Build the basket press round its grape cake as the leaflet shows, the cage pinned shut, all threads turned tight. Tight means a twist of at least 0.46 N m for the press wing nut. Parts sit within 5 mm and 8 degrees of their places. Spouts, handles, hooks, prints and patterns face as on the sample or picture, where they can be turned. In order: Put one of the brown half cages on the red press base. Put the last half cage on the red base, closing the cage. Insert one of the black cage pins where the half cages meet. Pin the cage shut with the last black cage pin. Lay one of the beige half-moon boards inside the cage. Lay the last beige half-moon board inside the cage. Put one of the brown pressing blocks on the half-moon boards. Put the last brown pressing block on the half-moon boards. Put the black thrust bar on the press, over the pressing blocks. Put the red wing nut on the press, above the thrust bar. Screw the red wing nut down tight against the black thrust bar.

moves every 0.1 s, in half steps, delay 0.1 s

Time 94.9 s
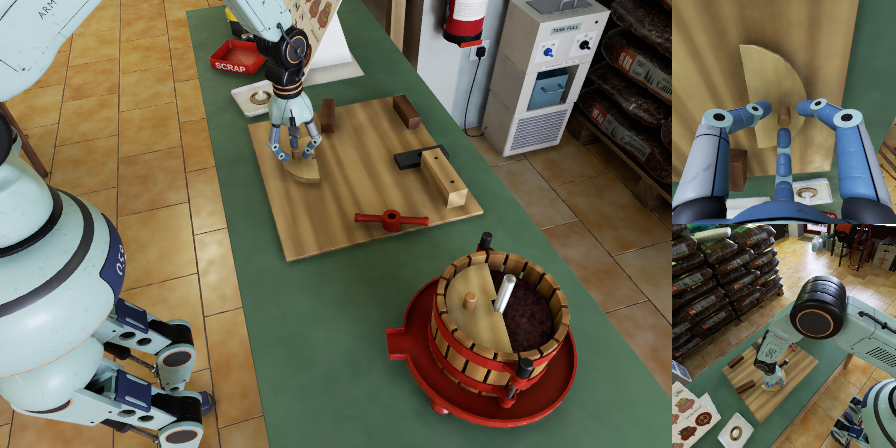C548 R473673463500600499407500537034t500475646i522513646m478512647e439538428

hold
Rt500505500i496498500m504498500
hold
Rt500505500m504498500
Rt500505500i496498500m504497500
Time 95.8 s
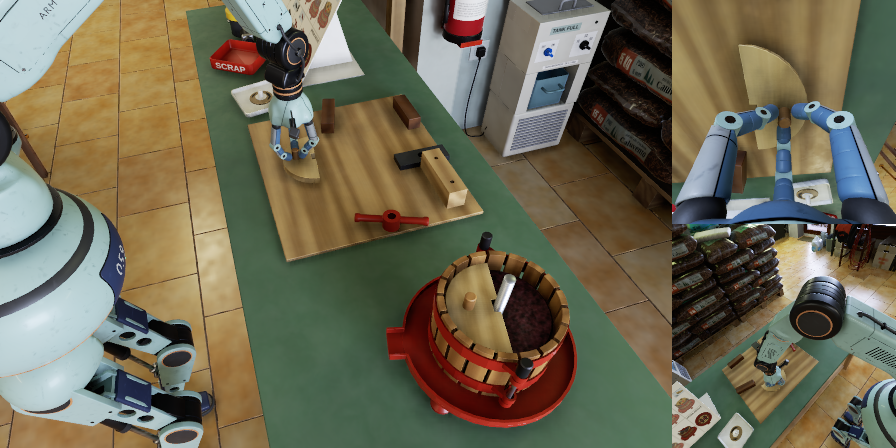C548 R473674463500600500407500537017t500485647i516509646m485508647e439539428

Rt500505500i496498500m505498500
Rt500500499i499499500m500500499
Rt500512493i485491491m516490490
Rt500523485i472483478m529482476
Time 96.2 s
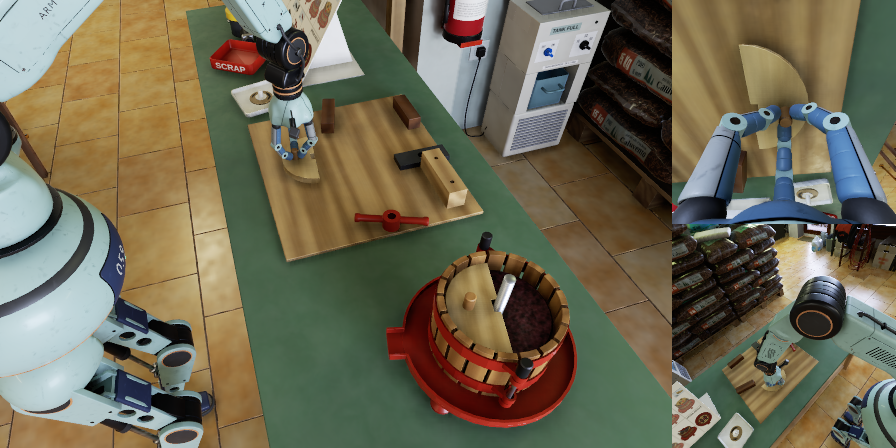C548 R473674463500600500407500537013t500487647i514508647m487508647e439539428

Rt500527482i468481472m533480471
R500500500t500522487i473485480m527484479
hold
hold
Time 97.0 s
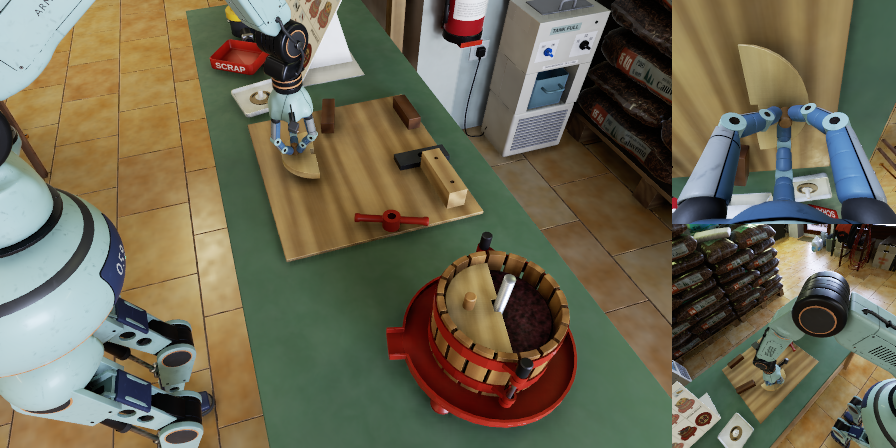C548 R474669462500600500408500539009t500489646i512507645m489506646e438536427

R540440470501548502500t500526483i469482474m532482473
R552454462500562500500t500528480i466480470m535480469
R558462460498568501500t500530479i465480468m536479467
R558462460498568501500
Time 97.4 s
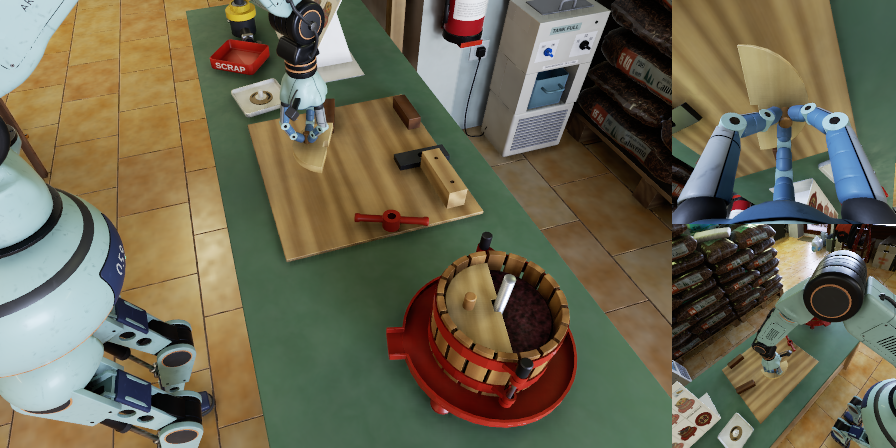C548 R483657455499600500430499571009t500489645i512507645m489506646e438529420

R555464460499566498500t500529479
R555466460499566498500
R556466458500568500500
R558466460500568500500
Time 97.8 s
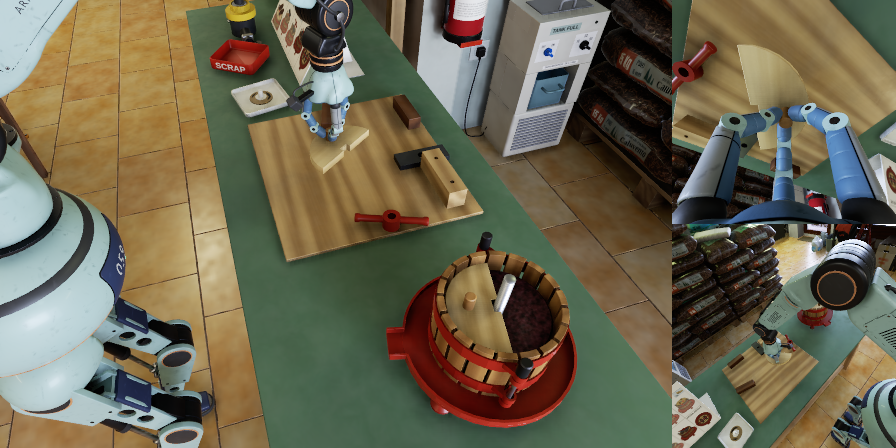C548 R495649447500600500473500596009t500490645i512507645m489506646e441528413

R556466461500566500500
R555466460498566501500
R556466458497568500500
R556468458499568498500
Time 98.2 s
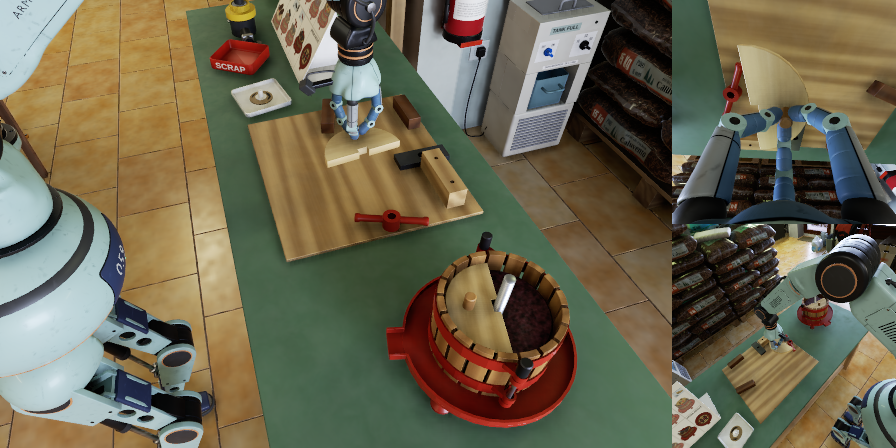C548 R507642438499600500524501597009t500490645i512507645m489506646e444528407

R556468461500568500500
R556466461500568500500
R556466458499568498500
R556466458499568498500
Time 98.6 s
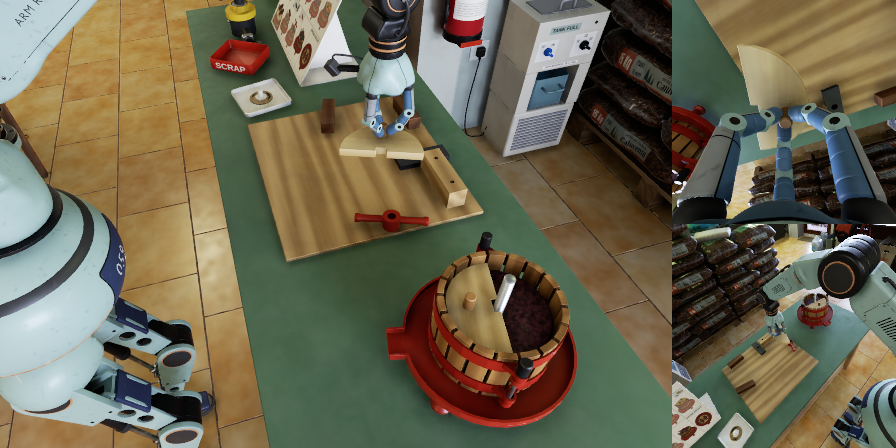C548 R520634429499600500569501573009t500490645i512507645m489506646e448530402

R556466461500566500500
R555468460500566500500
R555468460499568498500
R556466461499568498500
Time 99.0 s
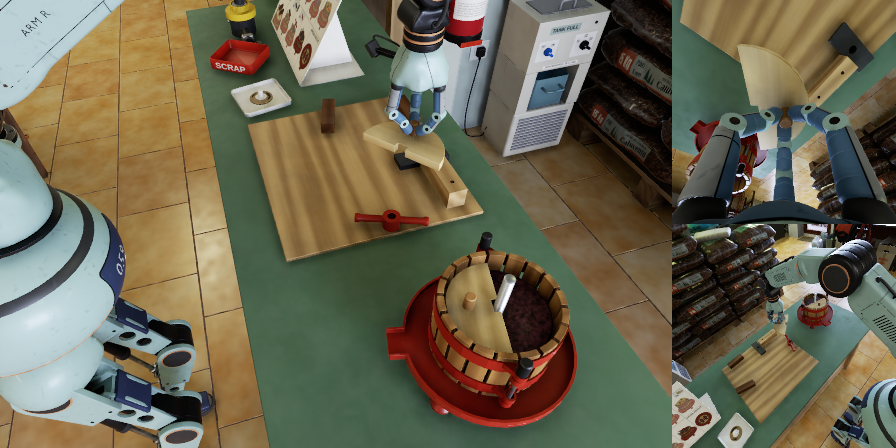C548 R532627420499600499595501530009t500490645i512507645m489506646e453534398

R558466460500568500500
R555468460500566500500
R553468461499564498500
R549472466499558498500
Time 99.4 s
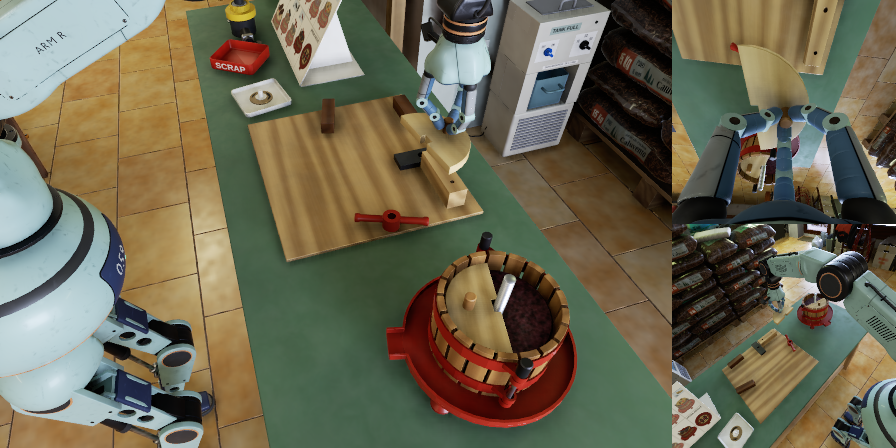C548 R544620411499600499598501480009t500490645i512507645m489507646e459543394

R535480474500544500500
R523486483500528500500
R511492492499512498500
hold
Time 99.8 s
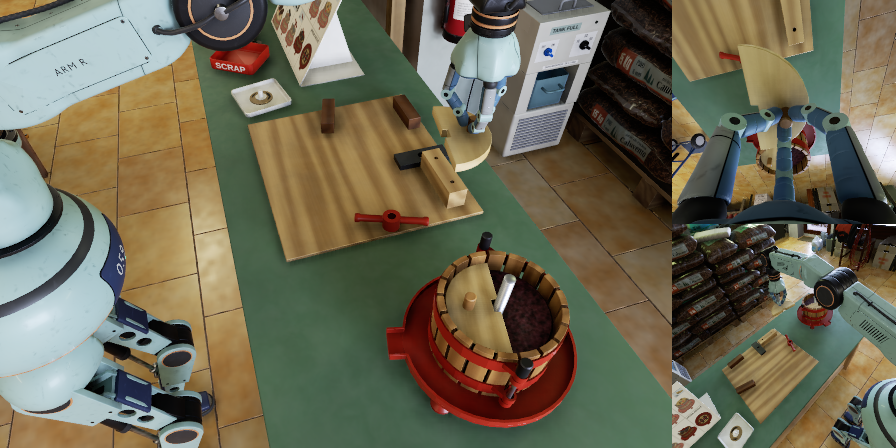C548 R550616406499600499588501453009t500490645i512507645m489507646e465557391

R501498502500500500500
hold
hold
hold
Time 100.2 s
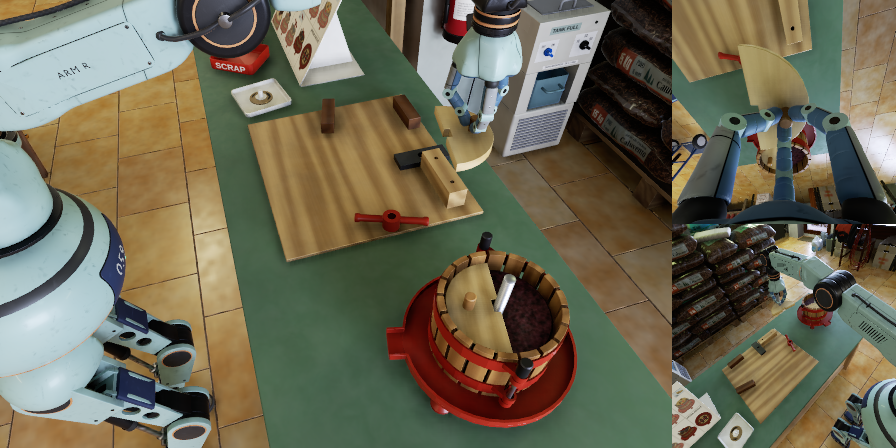C548 R551616406499600499588500453009t500490645i512507645m489507646e466559391

B500497500
Ri465479467 B500493500
B500489500
B500484499
R499500498 B500480499
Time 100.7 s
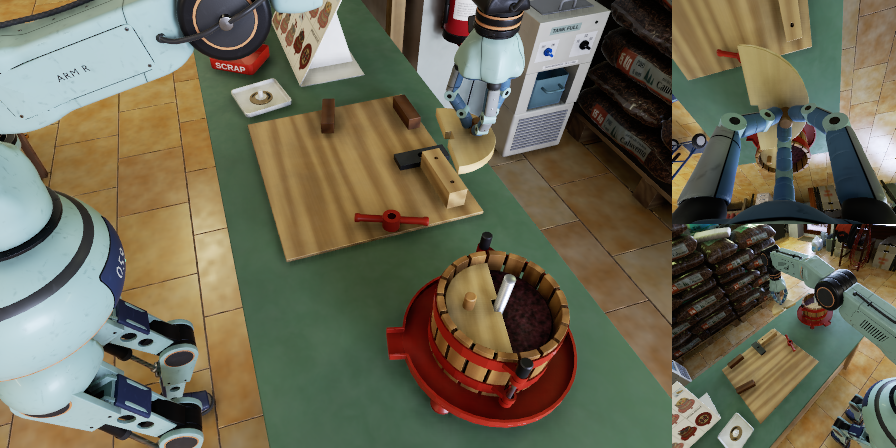C548 R551616404499600499588500453009t500490645i512507645m490506646e467559389

B500476499
B500472499
B500469499
B501467499
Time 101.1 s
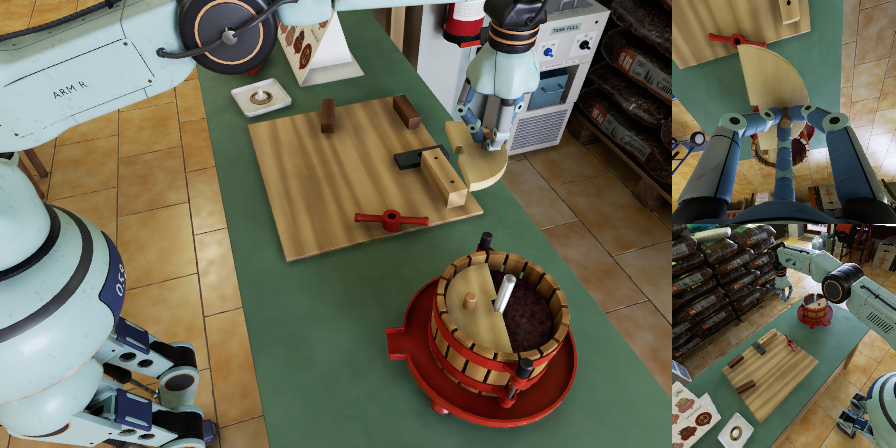C548 R554616394499600499588500452009t500490645i512507645m490506646e469558379

B501465499
B500464499
B500462499
B500463499
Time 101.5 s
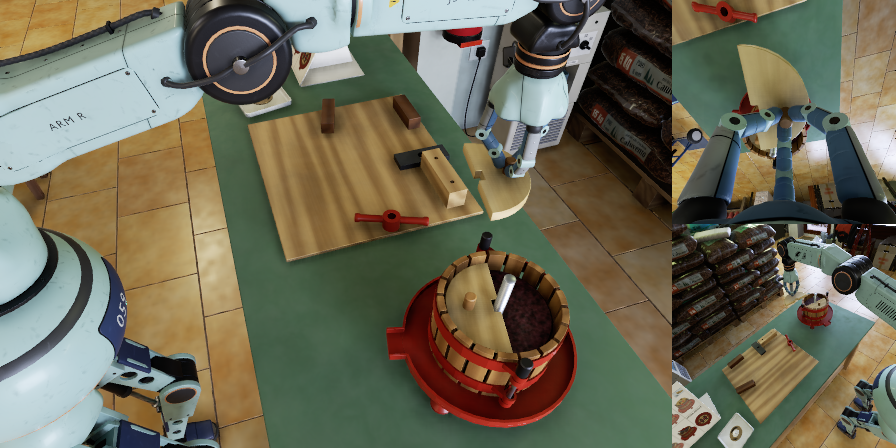C548 R559616379499600499588500452009t500490645i512507645m490506646e474558364

B500464499
B500464499
B500465499
B500468499
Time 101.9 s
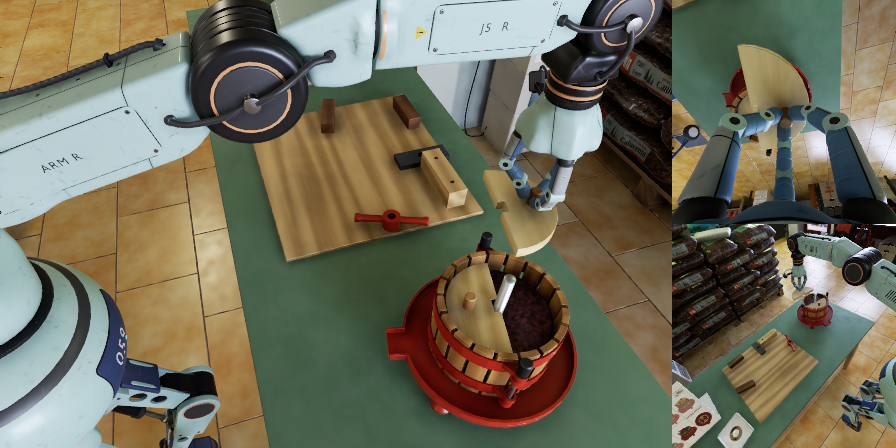C548 R563616363499600499588500452009t500490645i512507645m490506646e478558348

B500471499
B501474499
B501478499
B500481500
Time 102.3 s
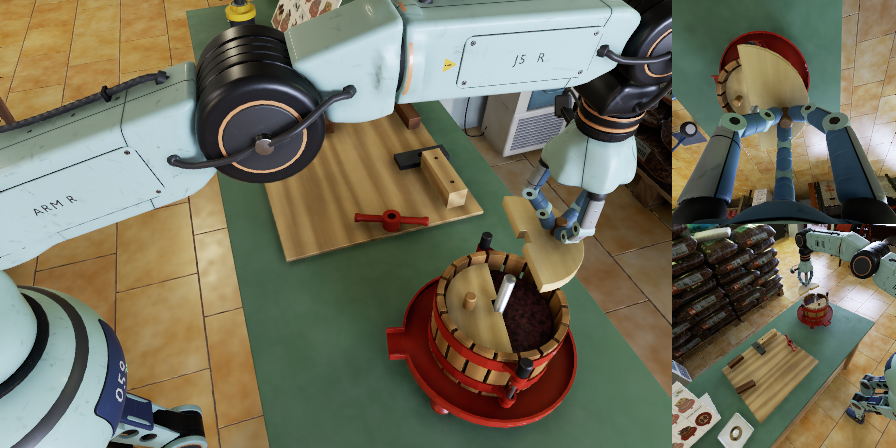C548 R567616349499600499587500452009t500490645i512507645m490506646e482558336

B500486500
B500491500
B500495500
hold
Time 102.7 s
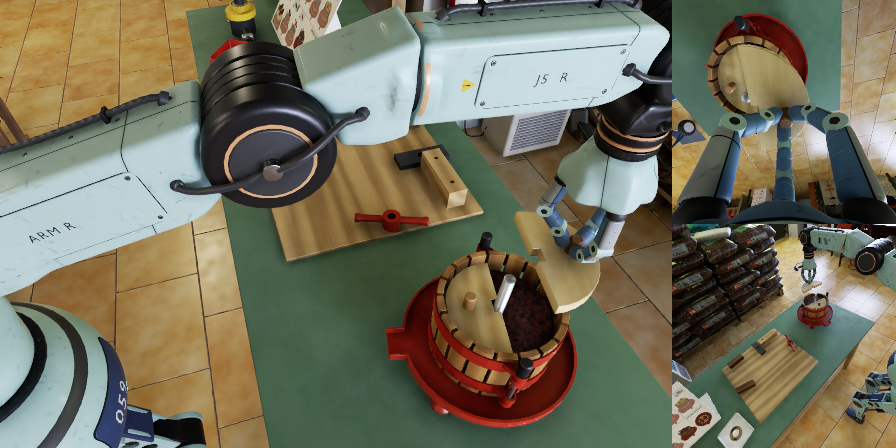C548 R568616343499600499587500451009t500490645i512507645m490506646e483558329

hold
R500502500
R500512500
R500528497t500528480i464480466
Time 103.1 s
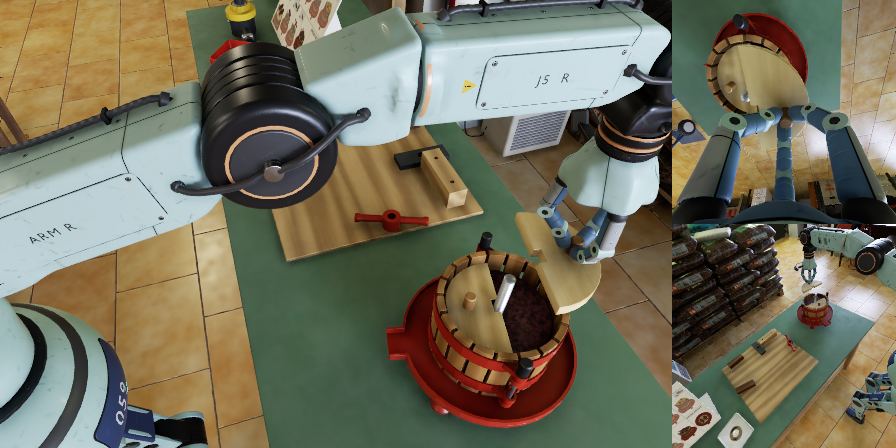C548 R569616343499600499587500451009t500490645i512507645m490506646e484558329

R501550494
R501564494500502500500
R501554494
R500536497
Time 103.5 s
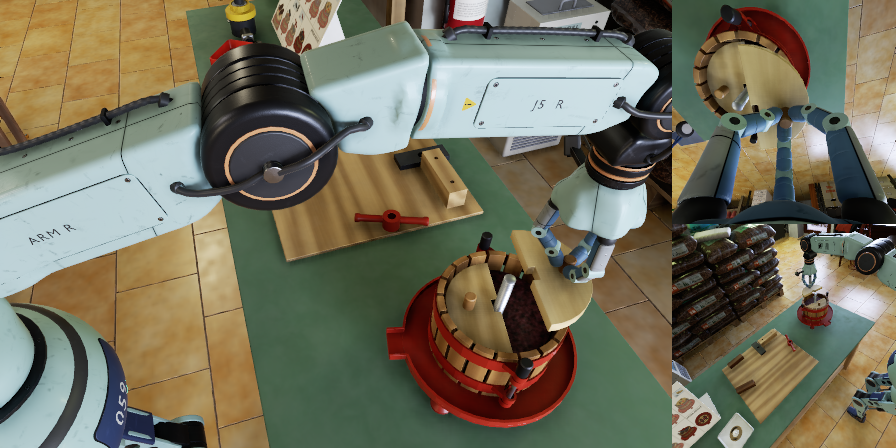C548 R569626342499600499587501451009t500490645i512507645m489506646e484558328

R499518498
hold
hold
hold
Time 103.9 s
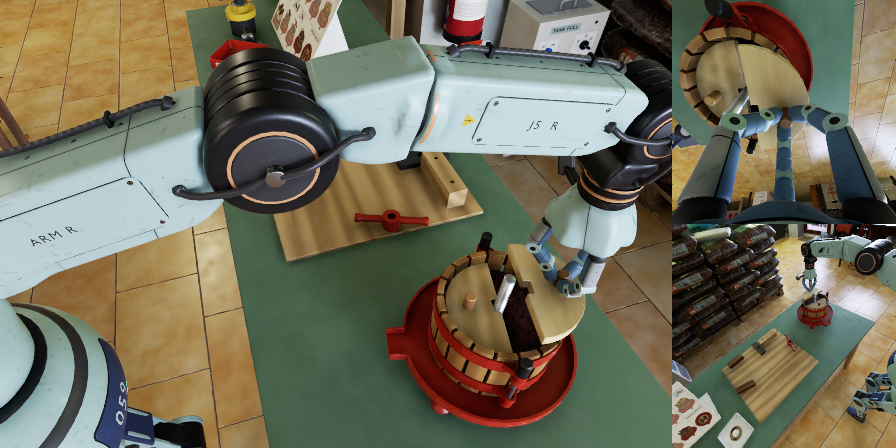C548 R569631341499600499587500451009t500490645i512507645m489506646e484559328

hold
R491504502501502502500
R481510501
R476514501502504503500
R478518501
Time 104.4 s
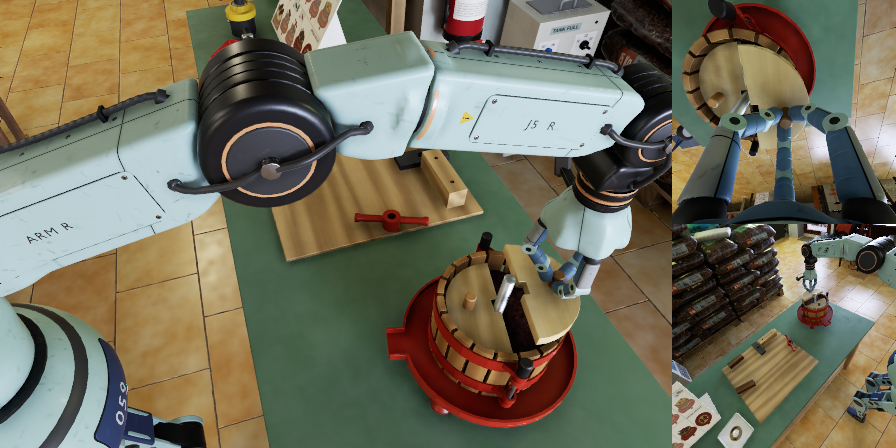C548 R567632341498600500587501450009t500490645i512507645m489506646e483556328

R487526499
R496530501
R498530501
R500528500
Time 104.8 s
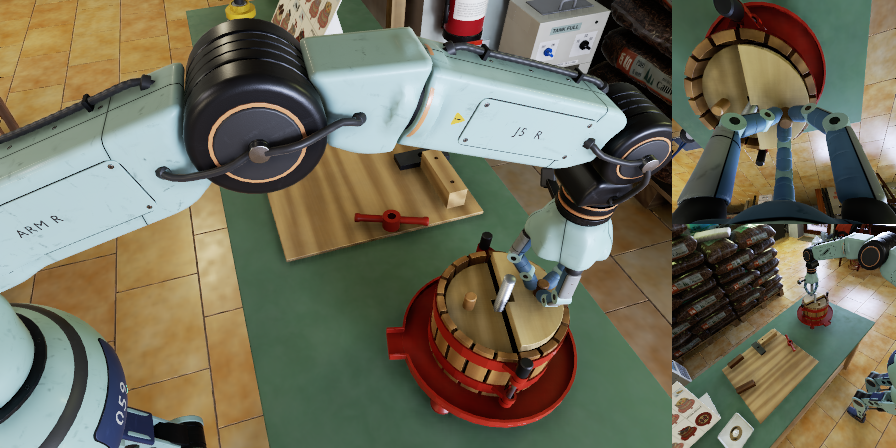C548 R564638342497600500586503449009t500490645i512507645m489506646e482553328

R499524498
R500518500
R500510500
hold
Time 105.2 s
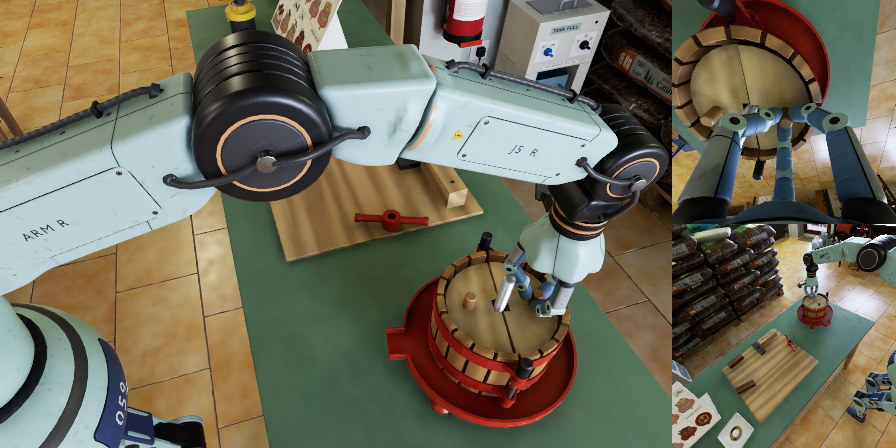C548 R563643342497600500586503449009t500490645i512507645m489506646e483556328

hold
R500502500t500515491i479488486m521488486
Rt500501500i499500500m501500500
Rt500498500i502501500m498501500
Rt500496500i503502500m497502500
Rt500496499i503502499m497502499
Ri502501500m498501500
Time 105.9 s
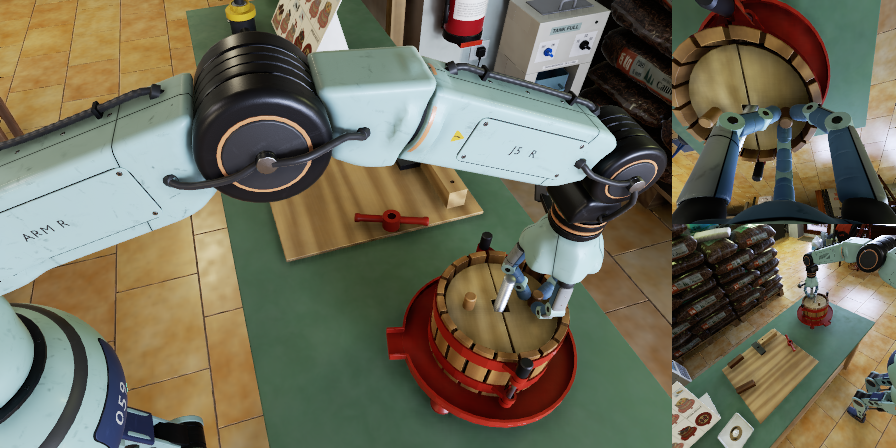C548 R563643342497600500586503449014t500487646i514509646m487508646e483556328

Rt500497500m498501500
Rt500497501m498501501
R500490500i501500501
R500474500t500498501
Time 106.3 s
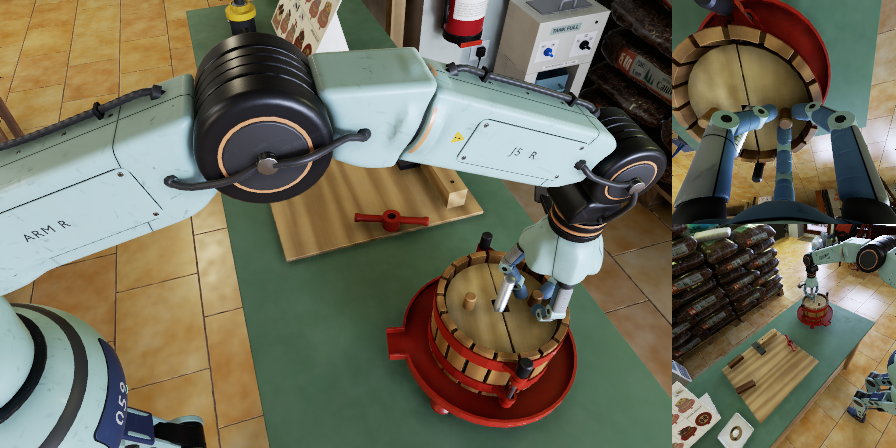C548 R563643342497600500586503449021t500482646i516510646m484509646e483556328

R500450507500498500500m499500500
R503428520500490497500
R507442550502476489500t500499500
R511492586503456480500
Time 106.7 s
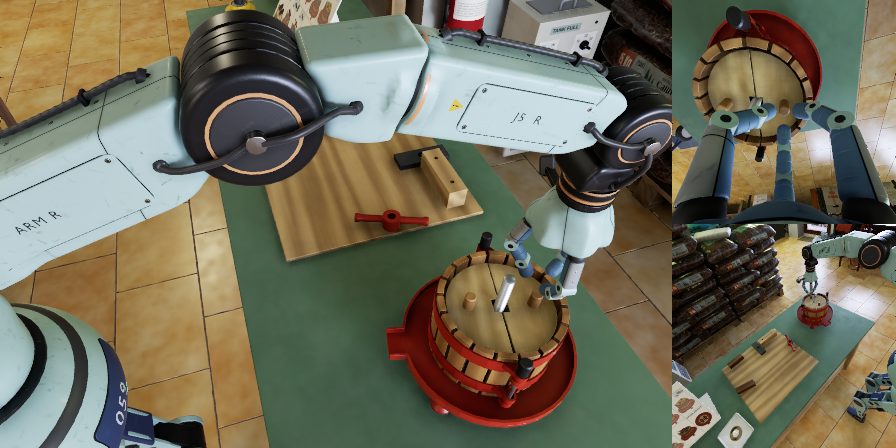C548 R564631345499600501589501454023t500481646i517510646m483509646e481552329

R515532611502444476500
R516546620500440473500
R515548615497442472500
R514554614495444474500
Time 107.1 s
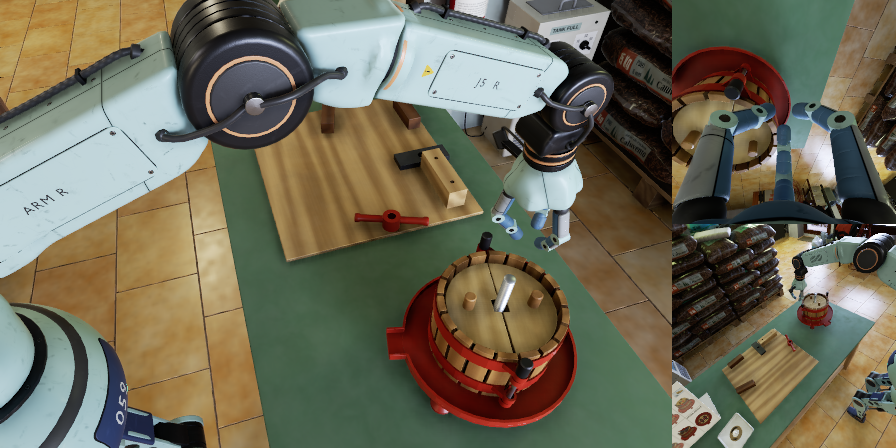C548 R568638368516599504598484493023t500480646i517510646m483509646e478551339

R514566597495452476500
R510586567497466482500
R506586538499480488500
R502568516
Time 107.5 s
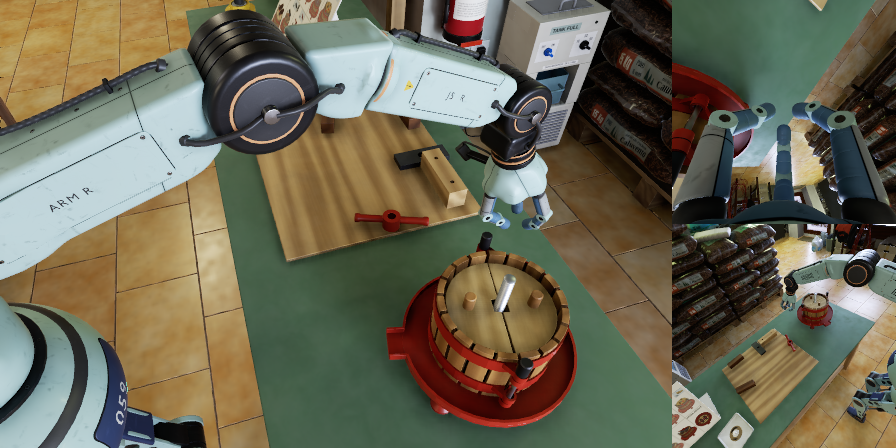C548 R571653387528596508593471524023t500480646i517510646m483509646e478560349

R501536504
R500516500
hold
hold
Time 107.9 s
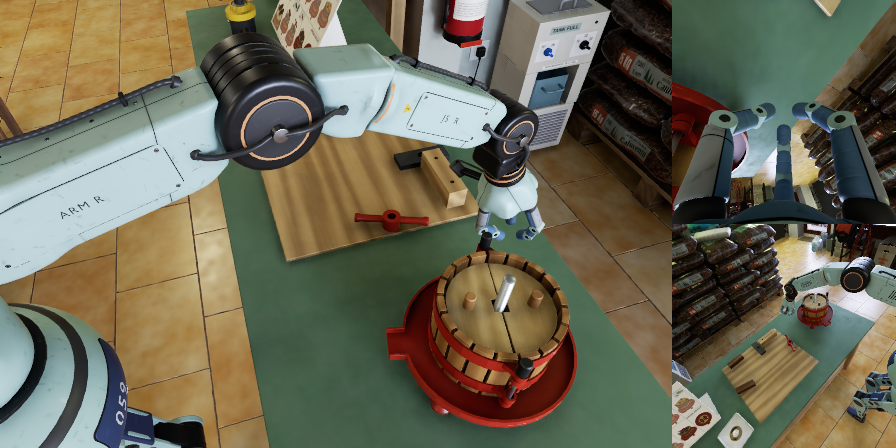C548 R571660388530595508592469525023t500480646i517510646m483509646e479566350

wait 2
B500502500
B500505500
B500509500
B500512500
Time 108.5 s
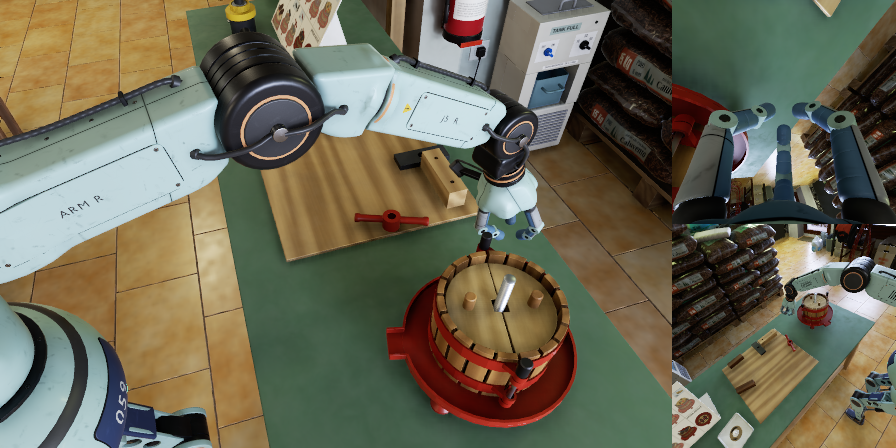C548 R571660388530595509592469525023t500480646i517510646m483509646e479566351

B500514500
B501516500
B501519500
B500522500
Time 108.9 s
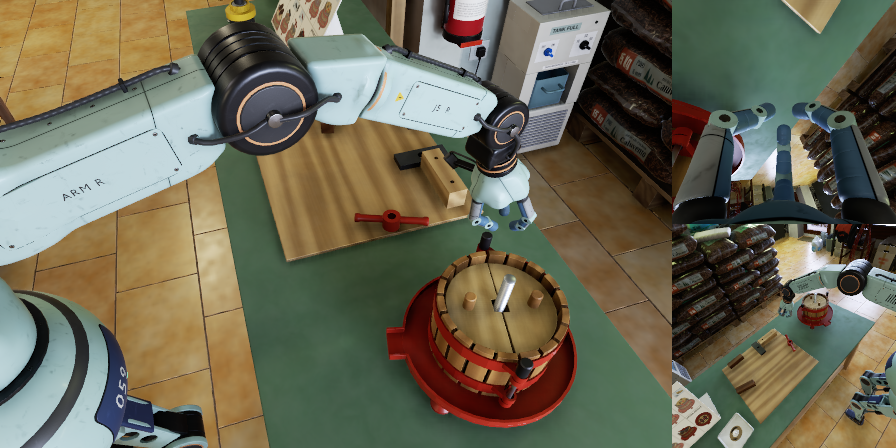C548 R569660394530595509592469525023t500480646i517510646m483509646e477566357

B500524500
B500527500
B501528500
B501530500
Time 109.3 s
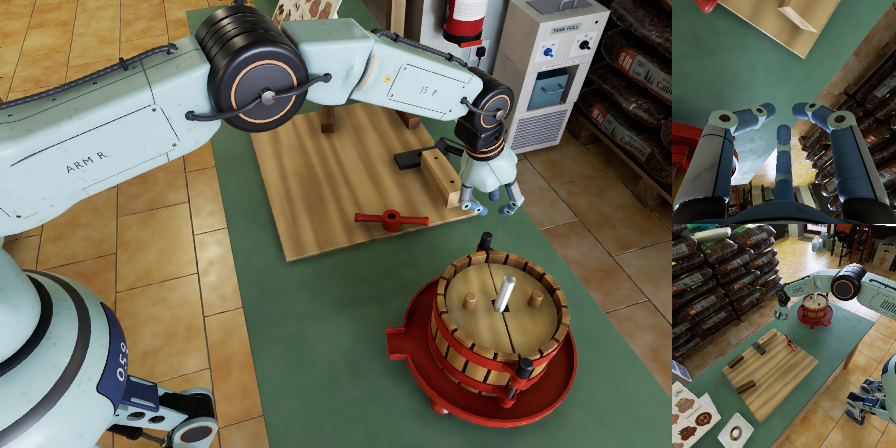C548 R566660404530595509592469525023t500480646i517510646m483509646e475566367

B501532500
B500534500
B500536500
B501537500
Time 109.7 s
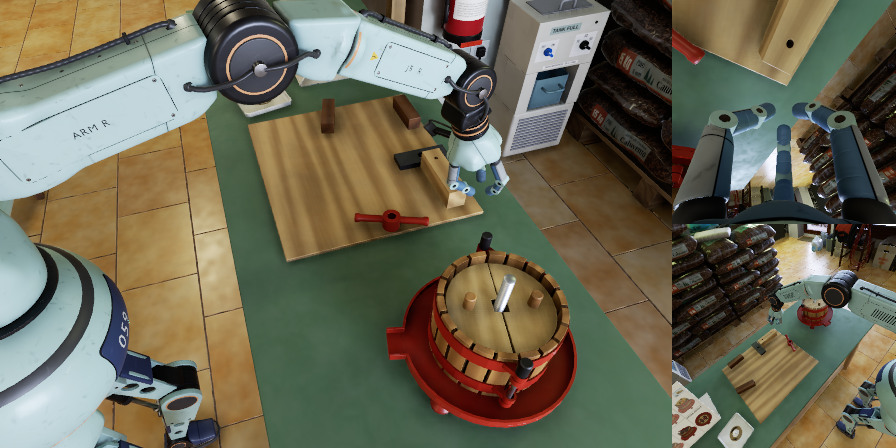C548 R563660418530595508592469525023t500480646i517510646m483509646e472566380

B501538500
B501538500
B501538500
B501539500
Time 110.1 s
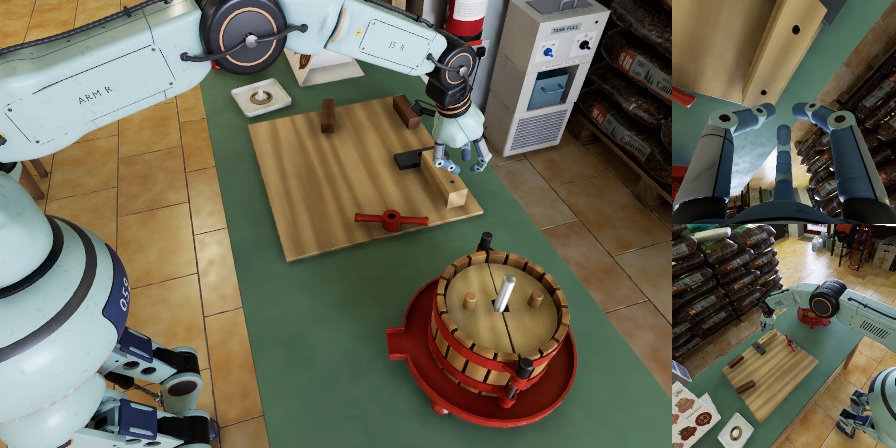C548 R559660434530595508592469525023t500480646i517510646m483509646e468566396

B500540500
B500540500
B501540501
B501540501
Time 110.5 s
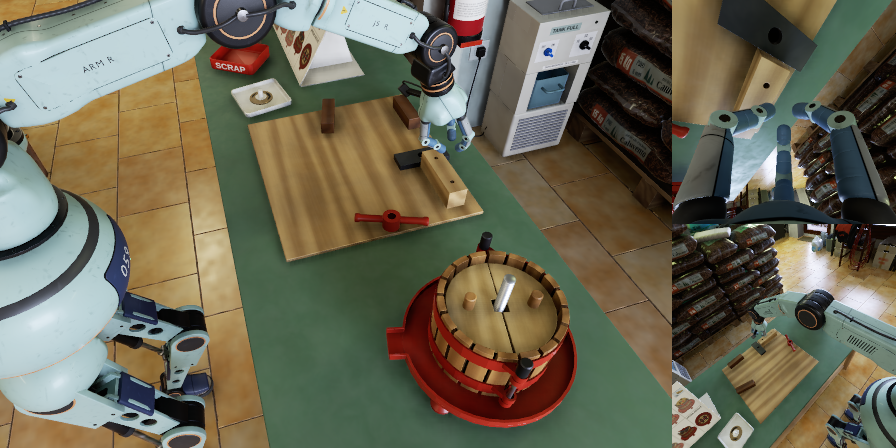C548 R555660450530595508592469525023t500480646i517510646m483509646e463566413

B501539500
B501538500
B500537500
B500535500
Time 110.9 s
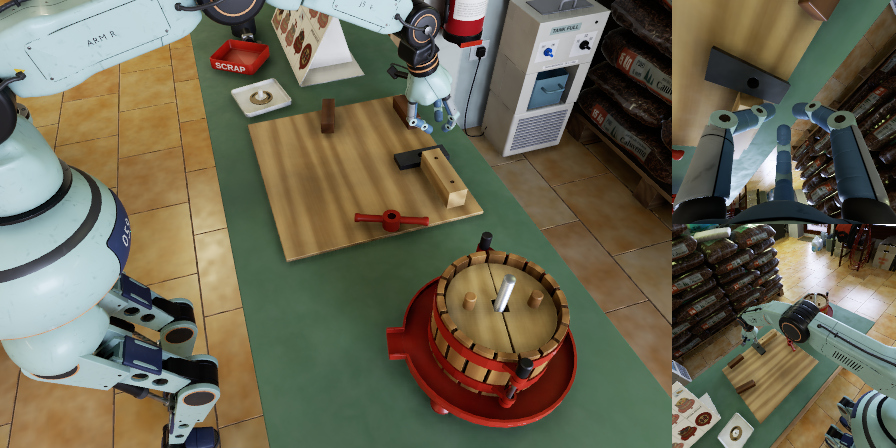C548 R551660467530595508592469525023t500480646i517510646m483509646e459566429

B501534500
B501533500
B501532500
B500529500
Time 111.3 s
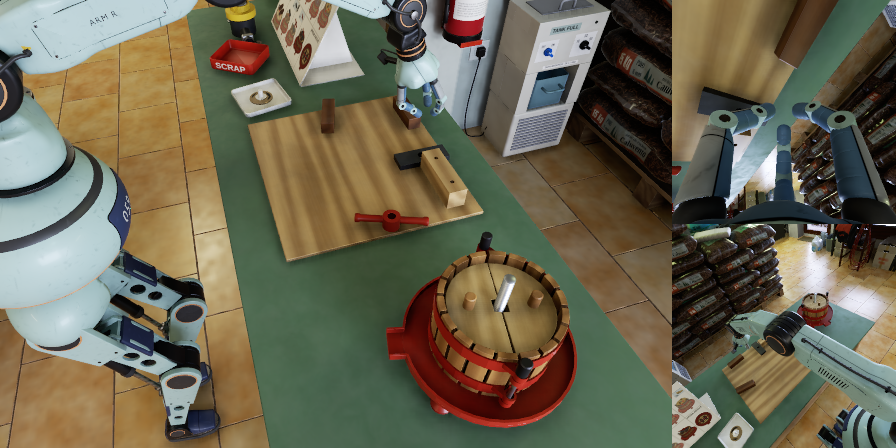C548 R547660482530595508592469525023t500480646i517510646m483509646e455566444

B500527500
B500525500
B501523500
B501520500
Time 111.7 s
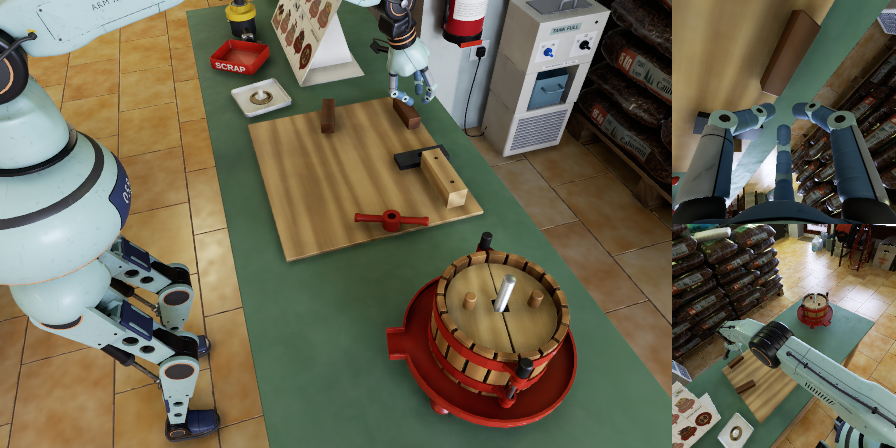C548 R544660493530595508592469525023t500480646i517510646m483509646e452566456

B500517500
B500515500
B500512500
B500509500
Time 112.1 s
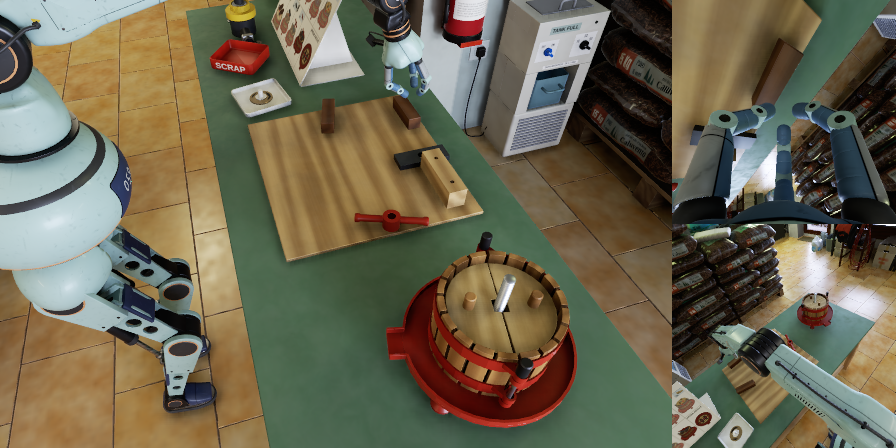C548 R542660501530595508592469525023t500480646i517510646m483509646e450566463

B500507500
hold
hold
hold
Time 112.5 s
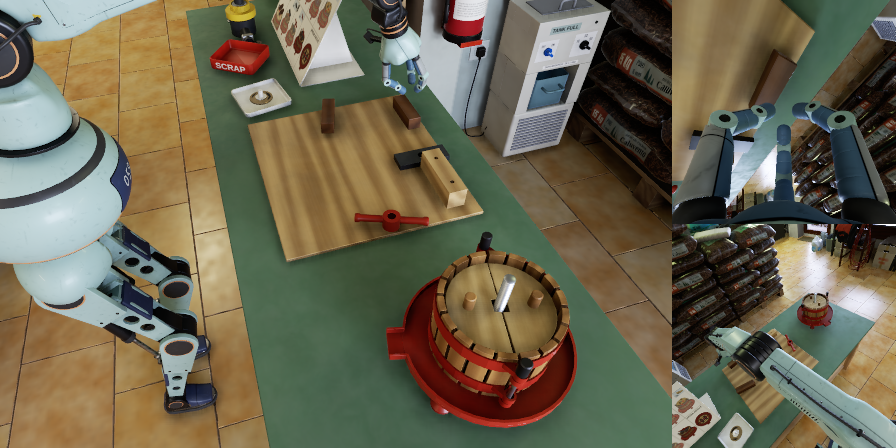C548 R541660504530595508592469525023t500480646i517510646m483509646e450566466

R503510490t500496500i503502500m496502500
R504520485t500484500i514508500m486508500
R504524482t500481500i517510500m483510500
R507522482500502500500t500486500
